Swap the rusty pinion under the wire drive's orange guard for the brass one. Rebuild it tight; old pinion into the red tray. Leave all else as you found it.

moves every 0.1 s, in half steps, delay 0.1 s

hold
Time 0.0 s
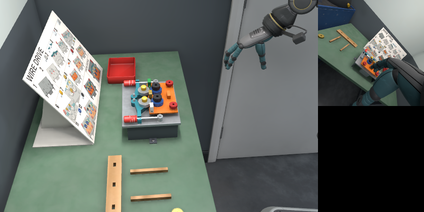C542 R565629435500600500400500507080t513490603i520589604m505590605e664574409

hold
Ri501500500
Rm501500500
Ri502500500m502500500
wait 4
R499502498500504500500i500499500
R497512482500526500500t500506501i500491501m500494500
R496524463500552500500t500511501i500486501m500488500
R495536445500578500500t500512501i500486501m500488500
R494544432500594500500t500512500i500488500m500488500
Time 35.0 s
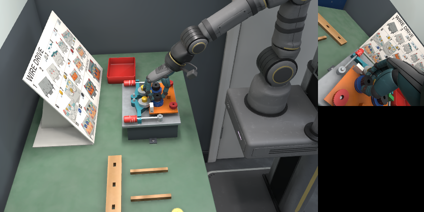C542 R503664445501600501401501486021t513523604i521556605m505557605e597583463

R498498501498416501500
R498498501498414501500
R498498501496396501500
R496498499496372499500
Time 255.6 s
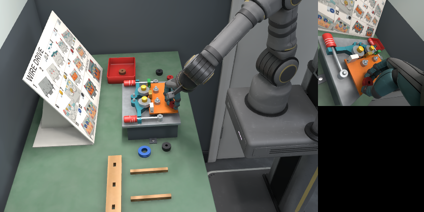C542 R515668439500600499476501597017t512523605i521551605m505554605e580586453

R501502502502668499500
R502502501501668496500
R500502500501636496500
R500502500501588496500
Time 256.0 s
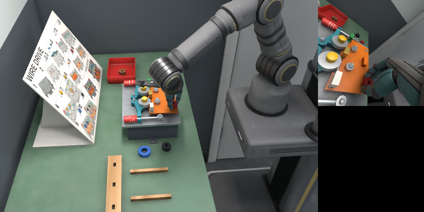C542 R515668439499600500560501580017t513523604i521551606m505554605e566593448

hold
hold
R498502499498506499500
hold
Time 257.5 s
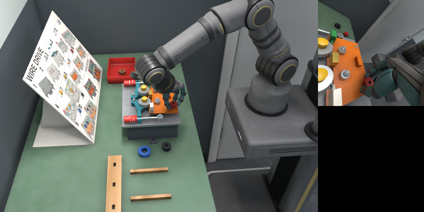C542 R515668439500600500560500580021t513521605i522553606m505556605e569592448

R501496498500336500500t500495500i500508500m500506500
R500496500502332501500t500497500i499507500
R500496500502332501500t500499500m500503500
R502496499502332501500
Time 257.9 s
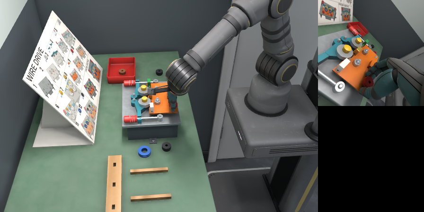C542 R515668439500600499479500598031t513517605i521560606m505561605e584585454

R502498501502332501500i499500500
R502498499502334501500
R502498501502348501500
R502498501499366502500t499500500
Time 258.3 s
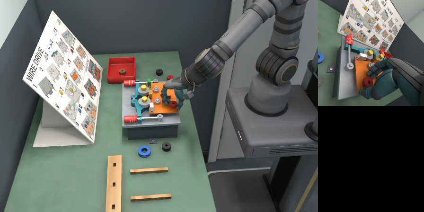C542 R515668439501600500411501545031t513518605i520561606m505561605e600582465

R499496502499380502500
R498496501497388503500
R495494503497390503500
R495494503497390503500e460526620
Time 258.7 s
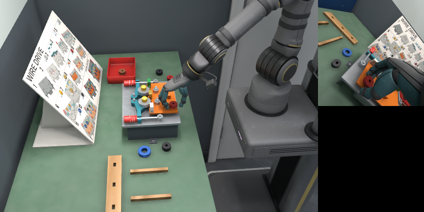C542 R516668439501600500402501481031t513518605i520561606m505561605e604583474

R495496503499382502500
R498502501500370500500e409572662
R499508502501358498500
R499514502501346498500
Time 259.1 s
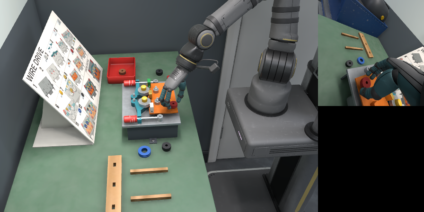C542 R515666439499600500432499427031t512518605i520561606m505561605e593592497

R499514502501338498500
R500512500501334498500
R500510500501332498500
R500506500501332498500
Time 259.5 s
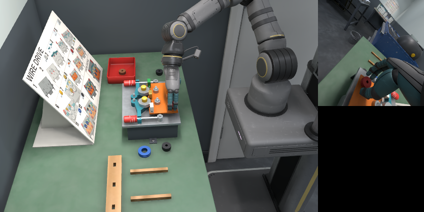C542 R515667439500600500510500401031t512518605i520561606m505561605e570610509

R499504502500334500500
R499500502500334500500
R498498501500364500500
R498496499502412499500
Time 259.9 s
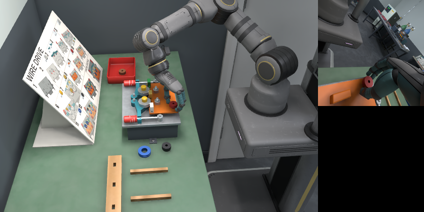C542 R515668439500600499584500445031t512518605i520561606m505561605e551620499

hold
R500496500502484501500
hold
hold
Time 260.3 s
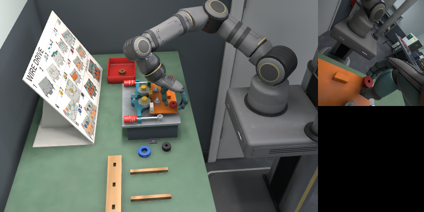C542 R515668439501600500595499470031t512518605i520561606m505561605e547621495

Rt500501500i500497500m500499500
Rt500505500i500493500m500495500
hold
Rt500505500i500493499m500495500
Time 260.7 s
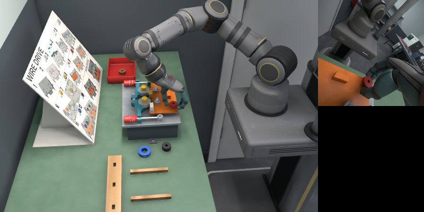C542 R515668439501600500596499470023t513521605i520556606m505558605e547621495

Rt500505500i500497499m500495500
Rt500500499m500495500
R499498502500508500500t500504499i499496499m500498499
R499500502500548500500t501512496i499492498m500495497
R499500502499596502500t502519494i498489497m500493496
